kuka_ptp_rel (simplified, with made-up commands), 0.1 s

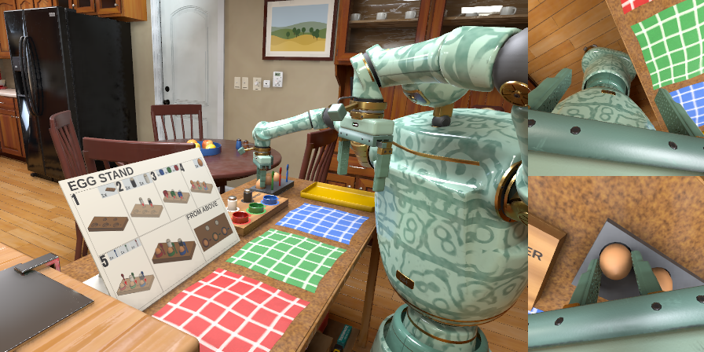R joints 72 110 -79 82 129 -85 0, 276 -707 828, 0 0 -100, -9 -100 0, 40. L joints 148 16 -92 112 164 -103 125, 348 13 1063, 0 0 -100, 0 -100 0, 110. Torso joints 192. Base. Camera 788 571 1252, -37 -89 -28, -93 37 4

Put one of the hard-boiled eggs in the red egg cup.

R: PTP_REL {A1 -0.10, A2 0.29, A3 0.59, A4 0.12, A5 0.28, A6 -0.67, A7 0.24}
R: GRIP(37.9)
